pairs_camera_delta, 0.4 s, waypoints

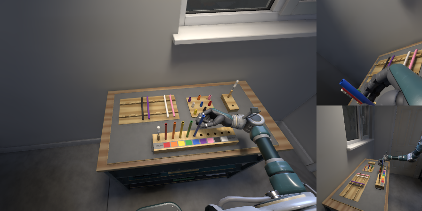R 185 79 622, -88 43 -18, -46 -70 55, 6, tips 15 36 124, 24 57 125, 6 57 126, -10 43 56, -22 41 51. Base. Head -10 52. Camera 716, 0 -61 -79

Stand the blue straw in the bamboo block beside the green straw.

position x=-2 y=+5 z=+12 rotation rx=+1.5 ry=+0.8 rz=-1.3 grip=-6 thumb thumb_x=+0 thumb_y=+13 thumb_z=-4 index index_x=-1 index_y=-5 index_z=-2 middle middle_x=+0 middle_y=-7 middle_z=-3 ring ring_x=+0 ring_y=+0 ring_z=+0 little little_x=+1 little_y=-1 little_z=+1 | base forward=+0 left=+0 turn_left=+0.0
